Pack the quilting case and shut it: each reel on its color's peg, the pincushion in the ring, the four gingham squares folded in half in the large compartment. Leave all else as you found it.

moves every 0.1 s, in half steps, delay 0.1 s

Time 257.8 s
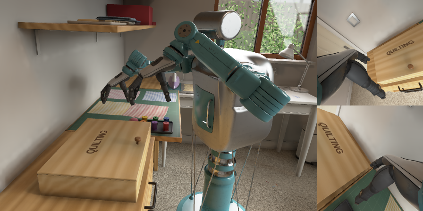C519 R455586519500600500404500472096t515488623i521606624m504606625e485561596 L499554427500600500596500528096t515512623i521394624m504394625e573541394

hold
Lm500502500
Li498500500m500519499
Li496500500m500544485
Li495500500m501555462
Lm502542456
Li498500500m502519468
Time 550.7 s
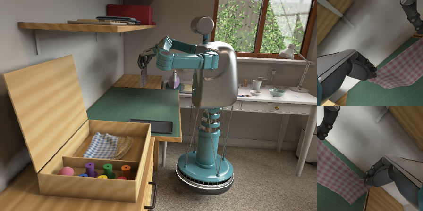C519 R479569699474597501404474506000t513537625i525546624m509550626e526536772 L477569653474597501596526494000t516461625i525449626m508448626e513546581

B499546500
B499550500
B500554501
B500557501
B500560500
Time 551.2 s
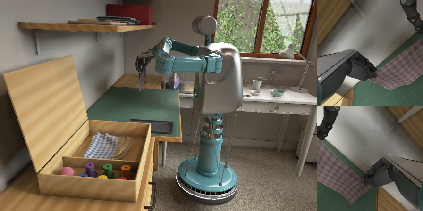C519 R478569671474597501404474505000t513537625i524546624m509550626e525536745 L475569625474597501596526494000t516461625i525449626m508448626e512546554

B500563500
B500565500
B500567501
B499569501
B499570500
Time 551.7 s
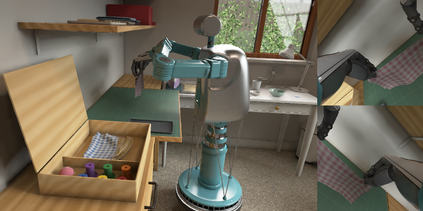C519 R476569634474597501403474505000t513537625i524546624m509550626e522536709 L473569588474597501597526494000t516461625i525449626m508448626e510546518

B500571500
B500571501
B500572501
L500500500 B500572500
B499571500
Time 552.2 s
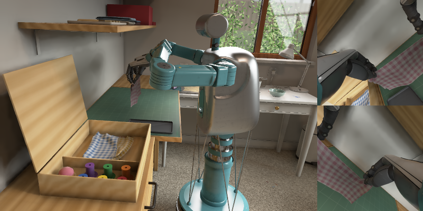C519 R474569594474597501403474505000t513537625i524546624m509550626e520536669 L471569548474597501597526495000t516461625i525449626m508448626e508546478

B499569501
B500568501
B500566500
B500564500
B500561501
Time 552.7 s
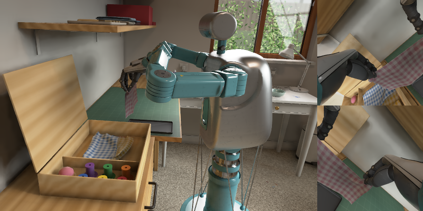C519 R472569555474597501403474505000t513537625i524546624m509550626e518536629 L469569509475597501597526495000t516461625i525449626m508448626e507546439

B500559501
B499556500
B499552500
B500548501
B500543501
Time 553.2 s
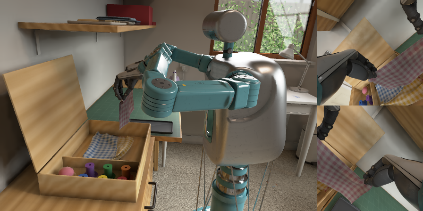C519 R471569523474597501403474505000t513537625i524546624m509550626e517536597 L468569477474597501597526495000t516461625i525449626m508448626e505546406

B500539500
B500535500
B500531500
B500525500
B500520500
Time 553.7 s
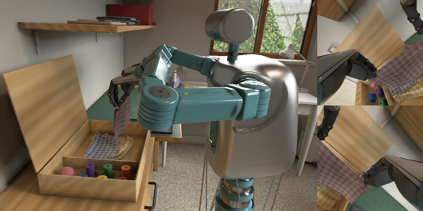C519 R469569503474597501403474505000t513537625i524546624m509550626e515536575 L467569457474597501597526495000t516461625i525449626m508448626e504546385

B500515500
B500510500
B500505500
hold
hold
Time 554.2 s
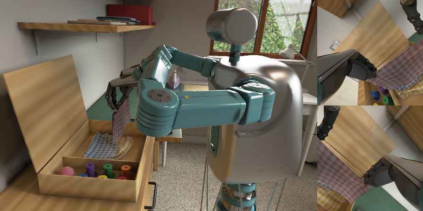C519 R469569497474597501403474505000t513537625i524546624m509550626e515536568 L467569451474597501597526495000t516461625i525449626m508448626e504546377

hold
hold
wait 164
R494502501 L494502501
R485506502 L485506502
R476512503 L476512503
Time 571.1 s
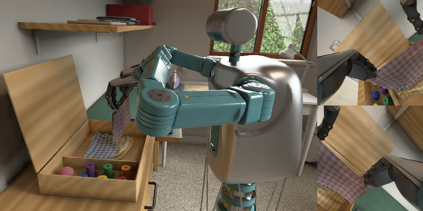C519 R469569497474597501403474505000t513537625i524546624m509550626e515536568 L466569451474597501597526495000t516461625i525449626m508448626e504546377

R469516502 L467514503
R461518504 L461516504
R457518506 L458518504
R456520505500502500500 L456520505
R456520505 L456520505501502502500
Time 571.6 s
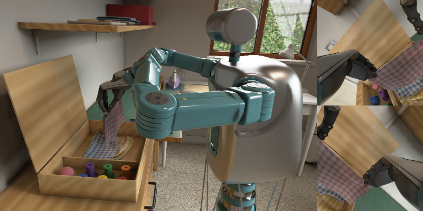C519 R460573498475597501403475505000t513537625i524546624m509550626e514539568 L458573452475597501597525495000t516461625i525449626m508448626e503548379

R456520505 L455520503
R456520505e496506493 L455520503
R456520505 L456520505
R458520504 L456520505
R458522504 L458522504e495504512
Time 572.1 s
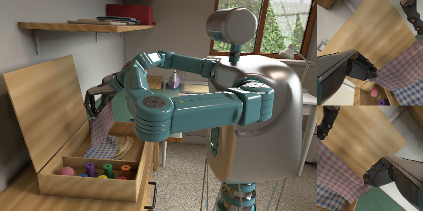C519 R448578499475597502403475505000t513537625i524546624m509550626e513542565 L445578453475597501597526494000t516461625i525449626m508448626e502552382

R458522504 L457522502
R457522502 L457522502
R459522501 L460524503
R464522502 L463520501
R470516501499500503500 L470516501
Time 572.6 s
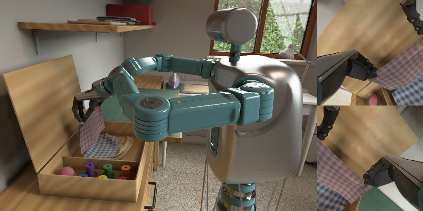C519 R437584500475597502403475505000t513537625i524546624m509550626e511546561 L434585454475597502597525494000t516461625i525449626m508448626e501554386

R480510502 L479512501
R488508500 L488508500
hold
L498500501
R500498500
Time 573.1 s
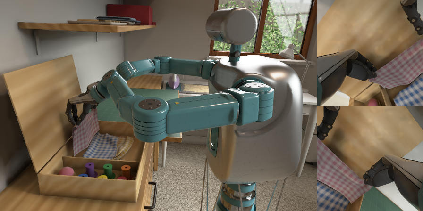C519 R432587501474597502404474506000t513537625i524546624m509550626e510548559 L429587454474597501596526494000t516461625i525449626m508448626e501555388

hold
hold
hold
hold
hold
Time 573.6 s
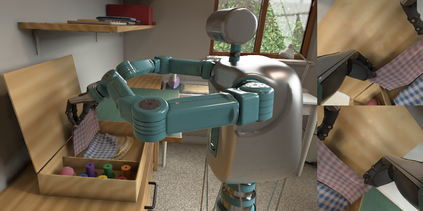C519 R432587500474597502404474506000t513537625i524546624m509550626e510548559 L429587455474597502596526494000t516461625i525449626m508448626e501555388

hold
hold
hold
hold
hold
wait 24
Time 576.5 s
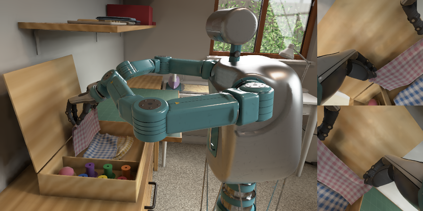C519 R432587500474597501404474506000t513537625i524546624m509550626e510548559 L429587455474597502596526494000t516461625i525449626m508448626e501555388

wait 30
R504504500 L504504500
R509508499 L509506499
R516512500 L515510498
R521514499e503500510 L521514497
R523518500 L525520499
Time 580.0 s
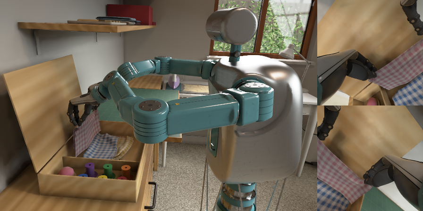C519 R433589500474596501404474506000t513537625i524546624m509550626e510549560 L431588455474597502596526494000t516461625i525449626m508448626e501556387

R525520499 L525522499
R525524499 L525524499e506506487
R525526499 L524526497
R523528500 L522526498
R523528500 L523526500
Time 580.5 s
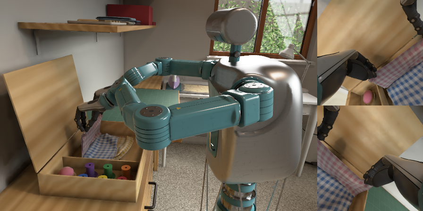C519 R440594500474596501404474506000t513537625i524546624m509550626e511551563 L437594454474596502596526494000t516461625i525449626m508448626e502559384

R522526498 L523526500
R524526497500500500500 L524526497
R524526497 L524528497
R523528500 L522528498
R522526501 L523526500499500503500
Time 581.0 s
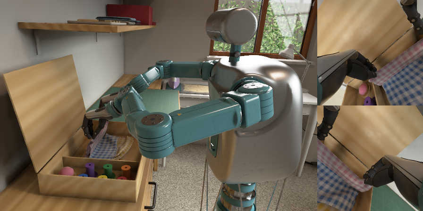C519 R446602499474596501404474506000t513537625i524546624m509550626e513555565 L444602454474597502596526494000t516461625i525449626m508448626e504563381

R522526498501500502500e503506505 L523526500
R524528497e504510502 L522526498
R524526497e505514504 L522528498
R523526500 L522526498
R522528498 L522526498
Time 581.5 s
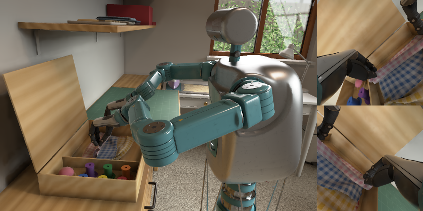C519 R453609499473596502404473506000t513537625i524546624m509550626e514559566 L450609453473596501596527494000t516461625i525449626m508448626e506568380

R522526498 L522526498
R522526498 L523528500e506510494
R523528500 L523528500
R522528498 L522526498
R518524499 L520524498
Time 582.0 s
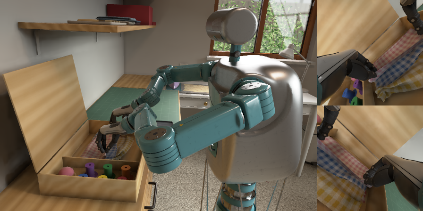C519 R459616499473596502404473506000t513537625i524546624m509550626e515563567 L456616453473596501596527494000t516461625i525449626m508448626e508572379

R513518499 L515520498
R512514500 L509512499
R507510500 L507508500
R503504501
hold
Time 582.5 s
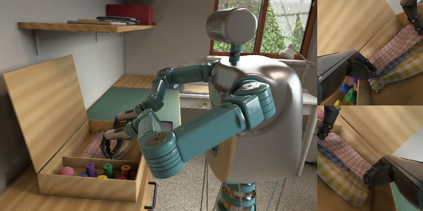C519 R462621499473596502404473506000t513537625i524546624m509550626e516566567 L460620453473596501596527494000t516461625i525449626m508448626e509574378

hold
hold
hold
hold
hold
hold
hold
L500502500
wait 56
L497500499
R497502499499500498500 L493502500
R496504500 L491502501501500497500
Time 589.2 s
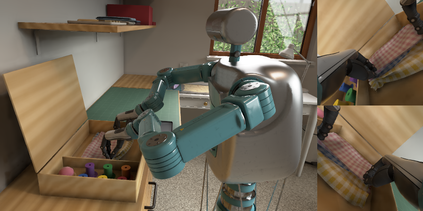C519 R462621499473596502404473506000t513537625i524546624m509550626e516566567 L460621453473596501596527494000t516461625i525449626m508448626e509575378

R496504500501500497500 L491504501
R496504500501500497500 L491504501501500497500
R496502500 L494502501
R496502500499500498500 L494502501499500498500
L496502500499500498500
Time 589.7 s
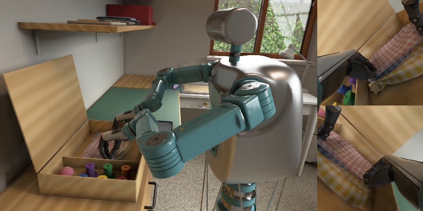C519 R461622499475597502403475506000t513537625i524546624m509550626e516566566 L458622453475597502597525494000t516461625i525449626m508448626e509575379

R497502499499500498500
L497500499
hold
L500500500
hold
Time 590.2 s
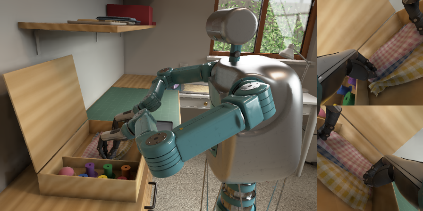C519 R461622499476597501403476506000t513537625i524546624m509550626e516566566 L457622453476597501597524494000t516461625i525449626m508448627e509574379

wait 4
Rt504520493i497494497 Lt501481493
Rt503511496i499502500m498498497 Lt501491496i498502499m498501497
Rt502495499i501515502m499512499 Lt500507499i500486502m499488499
Rt502485499i500525501m499521500 Lt500517499i501481500m500482499
Rt502482500i500524501m499522500 Lt499520500i500480499m499480500
Rt501487500i499516499m499513500 Lt499514500m499488500
Lt500505500i499494499
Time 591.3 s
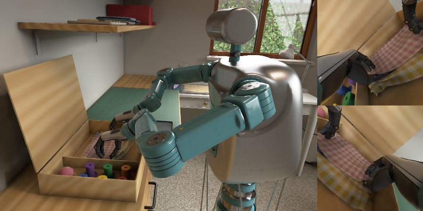C519 R461622499476597501403476506027t515526624i524567626m507569626e516566566 L457622453476597501597524494026t515474624i525433626m507432625e509574379

Rt500499500i500501499
hold
hold
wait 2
R503492501e496488500 L502492499
R503482501 L504482500
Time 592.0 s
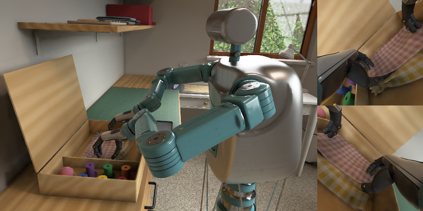C519 R461622499476597501403476506037t515521624i524573625m507573625e516566566 L457622453476597501597524494037t515479624i524427625m506427625e509574379

R503468501501500502500 L507470500e495482496
R504458500 L509458499501500502500e494476494
R509452499501500502500 L513452499499500503500e496476493
R513448502 L517448497e496478493
R517446502 L521446497e496476493
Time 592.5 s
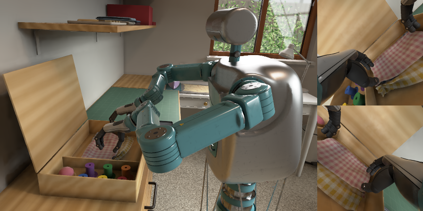C519 R462611499474597502404474506037t515521624i524573625m507573625e515561568 L460612453474597502596526494037t515479624i524427625m506427625e508570378

R523448500500500500500 L524448497e494476494
R525448499 L524448497
R524450502 L524450497
R522456501 L521456497
R516466500 L517464497
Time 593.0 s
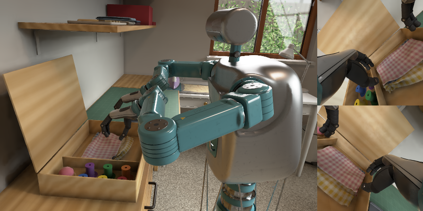C519 R469597499474597502404474506037t515521624i524573625m507573625e516554570 L466598452474597502596526494037t515479624i524427625m506427625e506564376

R511476498 L512476497
R507484500 L507484500
R504492500 L503492501
hold
hold
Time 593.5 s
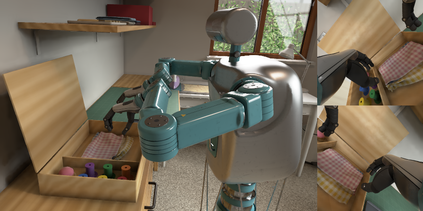C519 R471593499474597502404474506037t515521624i524573625m507573625e516552570 L468593452474597501596526494037t515479624i524427625m506427625e506561376

L500500500
B500499501
B499493505
B498482514
B496469524
R500500504 B495458533
B494449539
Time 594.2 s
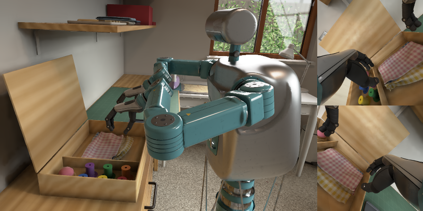C519 R471593501474597501403474502037t515521624i524573625m507573625e512552574 L470593453474597500597526498037t515479624i524427625m506427625e511561380

B494443544
B494440547
B494440547
B494443545
B495449540
